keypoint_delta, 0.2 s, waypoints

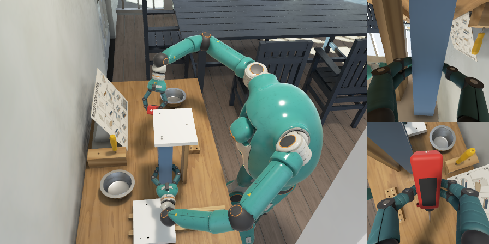R -108 998 1155, -13 88 -45, -99 -7 15, 35, tips 0 -25 144, 12 27 146, -12 27 146. L -40 1112 874, -10 -1 99, -99 2 -10, 53, tips 0 34 145, 12 -35 146, -12 -36 146. Base. Camera 1283, 2 68 73, 100 -4 0

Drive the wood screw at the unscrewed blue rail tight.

R505459478473484476503481470t500537480i500468487m500468487 L500501499514500502484500499t500460484i500532490m500534488 B500500500
